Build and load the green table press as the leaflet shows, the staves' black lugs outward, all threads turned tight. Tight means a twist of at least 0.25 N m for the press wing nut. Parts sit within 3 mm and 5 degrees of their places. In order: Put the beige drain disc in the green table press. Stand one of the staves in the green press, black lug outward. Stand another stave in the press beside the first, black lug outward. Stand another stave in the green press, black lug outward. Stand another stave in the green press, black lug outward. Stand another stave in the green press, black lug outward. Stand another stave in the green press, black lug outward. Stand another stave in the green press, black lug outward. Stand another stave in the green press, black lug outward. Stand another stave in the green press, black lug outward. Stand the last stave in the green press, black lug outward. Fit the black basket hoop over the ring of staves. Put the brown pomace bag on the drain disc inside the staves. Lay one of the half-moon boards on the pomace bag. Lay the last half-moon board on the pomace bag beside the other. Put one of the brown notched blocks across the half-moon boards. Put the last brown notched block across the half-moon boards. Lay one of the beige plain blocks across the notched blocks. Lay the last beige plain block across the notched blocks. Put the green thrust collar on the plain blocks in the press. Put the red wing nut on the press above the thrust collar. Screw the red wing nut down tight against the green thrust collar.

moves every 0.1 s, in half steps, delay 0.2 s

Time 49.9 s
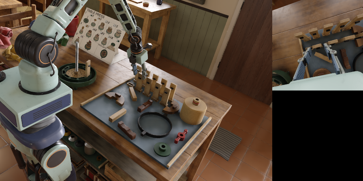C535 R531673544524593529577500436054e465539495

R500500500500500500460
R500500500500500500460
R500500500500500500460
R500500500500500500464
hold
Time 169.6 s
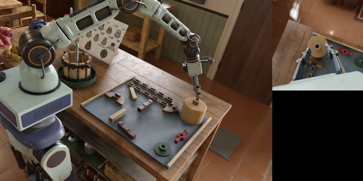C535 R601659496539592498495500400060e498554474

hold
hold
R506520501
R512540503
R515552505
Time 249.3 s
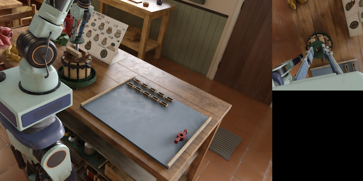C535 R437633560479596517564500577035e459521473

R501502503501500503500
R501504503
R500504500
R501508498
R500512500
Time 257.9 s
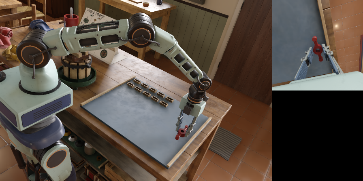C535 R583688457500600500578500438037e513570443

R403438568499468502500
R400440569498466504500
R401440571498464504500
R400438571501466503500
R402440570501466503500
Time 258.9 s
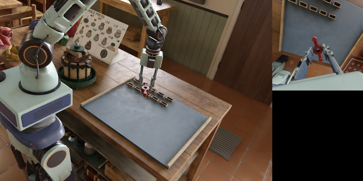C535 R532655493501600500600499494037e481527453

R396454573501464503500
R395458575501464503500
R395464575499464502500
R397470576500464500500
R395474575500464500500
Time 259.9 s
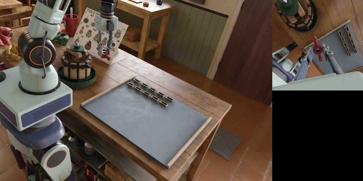C535 R475637533500600500581500559037e457516462

R394480579502464501500
R394482579502464501500
R398484574502464501500
R422500555502474501500
R452514533502484501500e503522537
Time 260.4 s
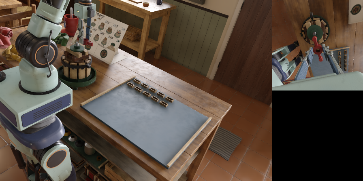C535 R445632554500600500556500583037e454520475

R479514517502492501500
R496504505
hold
hold
hold
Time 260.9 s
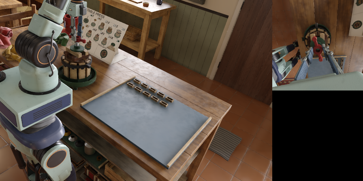C535 R436634561499600500546500589037e453524483

hold
hold
hold
R502500501
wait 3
R497504501499500502500
R497512503497500501500
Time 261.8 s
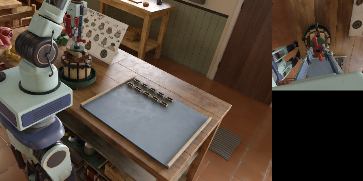C535 R436634561499600500546500589037e453524483

R497514501
R500512500
R500506500
hold
hold
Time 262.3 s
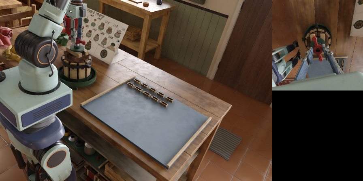C535 R436637561499600499546501589037e454525485

R502504501499542502500
R502504501499586502500
R502504501499602502500
R502504501497604501500
R502502501497604501500
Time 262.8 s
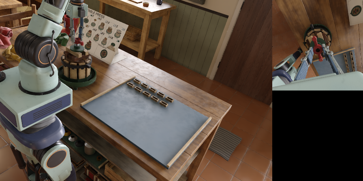C535 R436637561498600500577501564037e451524485

R503502499497604501500
R501502498497602501500
R501502498497602501500
R499500497499604502500
R499500497499596502500
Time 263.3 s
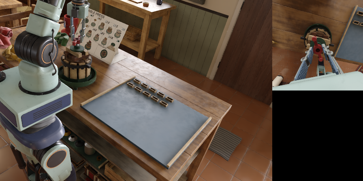C535 R437637561498600499596502473037e444523485

R496494498499560502500
R496490498
R496488498500502500500
hold
hold
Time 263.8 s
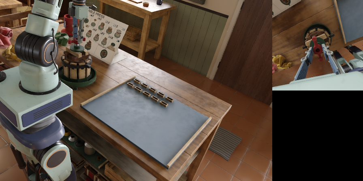C535 R437637561497600499567501426037e440522485

R496490498500498500513
hold
hold
hold
R501498503500500500460
R499478502500500500460
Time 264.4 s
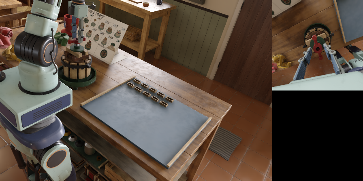C535 R437636561497600500567501426050e440521485

R497462507500500500460
R488470525500500500460
R480490544500500500470
R478510549
R483520538
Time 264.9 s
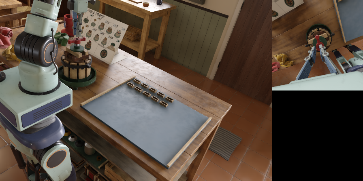C535 R434630566497600500567502426002e439522486

R490528522
R497532507
R500522500
hold
R500500500
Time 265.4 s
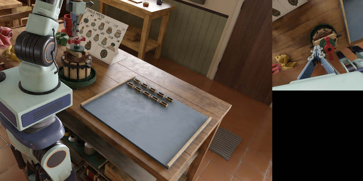C535 R432636572497600499567501426000e438527493

hold
hold
hold
R515502507
R530502511
R547502508
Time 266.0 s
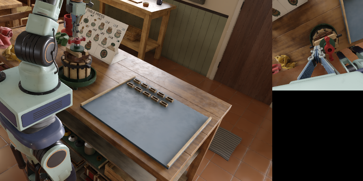C535 R432636572497600500567502426000e439527493

R554500496
R561500473
R557500451
R542502433e515472452
R515500423498500499500e504466447
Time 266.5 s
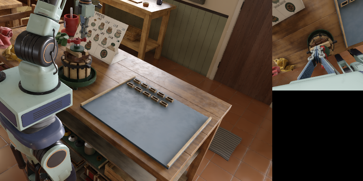C535 R446637570497600500567502426000e443527492

R486500421
R461500432
R439502450
R426502470
R420502496
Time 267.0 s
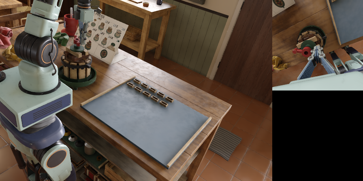C535 R442637550498600500567502426000e441517477

R425500525
R439502551
R458504569500500500500
R485502577
R510500579
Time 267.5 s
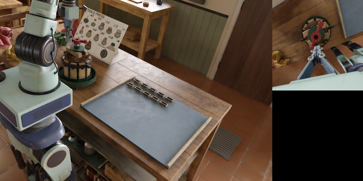C535 R426637556498600499567500426000e436519481

R538500570
R558502555
R573500529
R580500504
R575500475
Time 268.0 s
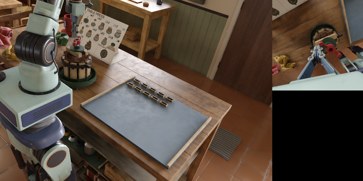C535 R435638574498600499567500426000e441529495

R565502453
R542502433
R520500423
R490500421
R464500429
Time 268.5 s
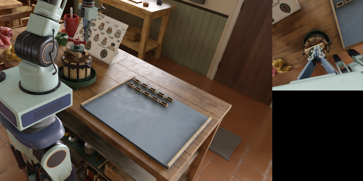C535 R450638560498600500567501426000e445522485

R443502447
R427502467
R422502493
R423500520
R435502547
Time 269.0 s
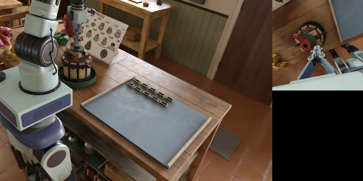C535 R437638548498600500567501426000e439517477

R452504566
R479502579
R505500579
R535500569e526536545
R556502554
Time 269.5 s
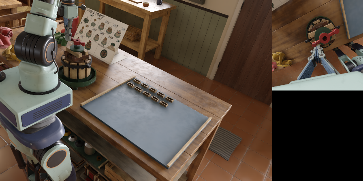C535 R425639565498600499567500426000e436524490

R564500534
R558500513
R544500496
R531500490
R514500493
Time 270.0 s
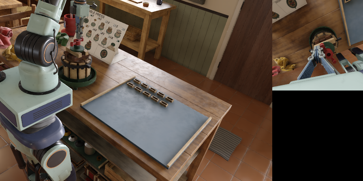C535 R439639573498600499567501426000e443529494

hold
R500500500
hold
R503502499
R512502497
R527502490
R538504475
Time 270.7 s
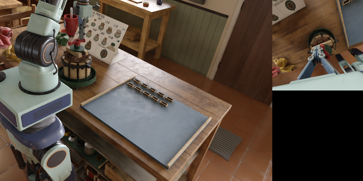C535 R441639572498600499567501426000e444528494

R541504459
R527500440
R512500426
R484500424
R459502431
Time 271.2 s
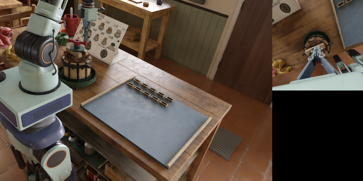C535 R449639564498600500567501426000e446524487

R437502451
R424502474
R420500503
R425500529
R442502555
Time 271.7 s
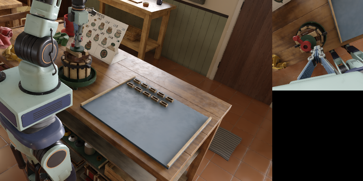C535 R435640549498600500567501426000e439517478

R461504570
R488502578
R514500579
R544500568
R564502551
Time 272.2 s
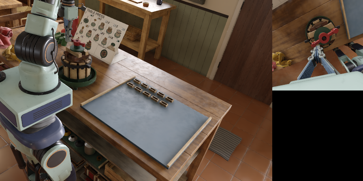C535 R424640563498600499567500426000e437524489

R577500524
R580500497
R573500470
R561502449
R539502430
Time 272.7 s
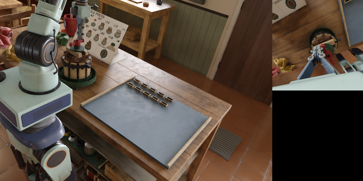C535 R441640573498600499567501426000e444529495

R512502422
R481502421
R458500433
R437500451e479478468
R426502475e480490486
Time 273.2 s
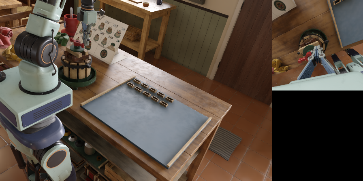C535 R447640554498600500567502426000e443519480

R423502500
R428500528
R444502545
R467502549
R485502542
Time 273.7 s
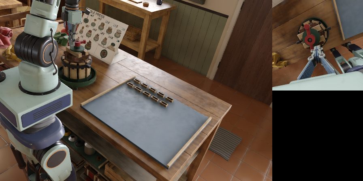C535 R430640551498600500567501426000e439519480

R494500532
R501500518
hold
hold
R501500507
